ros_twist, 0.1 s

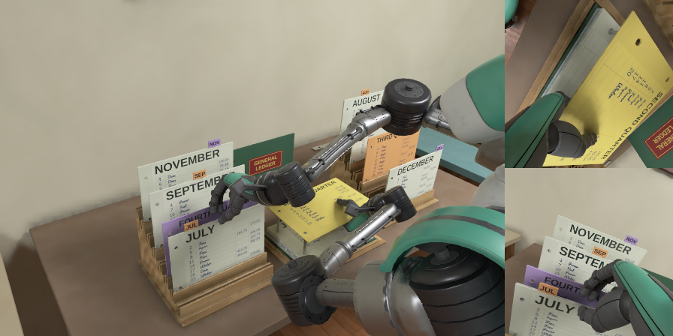R 536 150 211, 39 21 -90, 90 -31 32, 12, tips 15 33 124, 24 60 125, 7 60 125, -10 40 66, -21 39 59. L 454 -201 109, 89 -44 -6, 2 -10 99, 0, tips 14 -43 124, 20 -55 125, 3 -53 125, -12 -52 120, -27 -50 109. Base. Camera -27 659 738, 60 -64 -48, -72 -69 2

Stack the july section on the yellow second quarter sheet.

right_twist: {linear: {x: 0.006, y: -0.003, z: -0.069}, angular: {x: 0.00, y: 0.00, z: 0.00}}
right_gripper: {position: 0.012}
right_thumb: {thumb_x: 0.000, thumb_y: 0.000, thumb_z: 0.000}
right_index: {index_x: 0.000, index_y: 0.000, index_z: 0.000}
right_middle: {middle_x: 0.000, middle_y: 0.000, middle_z: 0.000}
right_ring: {ring_x: 0.000, ring_y: 0.000, ring_z: 0.000}
right_little: {little_x: 0.000, little_y: 0.000, little_z: 0.000}
left_twist: {linear: {x: 0.000, y: 0.000, z: 0.000}, angular: {x: 0.00, y: 0.00, z: 0.00}}
left_gripper: {position: 0.000}
left_thumb: {thumb_x: 0.000, thumb_y: 0.000, thumb_z: 0.000}
left_index: {index_x: 0.000, index_y: -0.012, index_z: 0.011}
left_middle: {middle_x: 0.000, middle_y: 0.000, middle_z: 0.000}
left_ring: {ring_x: 0.000, ring_y: 0.000, ring_z: 0.000}
left_little: {little_x: 0.000, little_y: 0.000, little_z: 0.000}
cmd_vel: {linear: {x: 0.000, y: 0.000}, angular: {z: 0.00}}
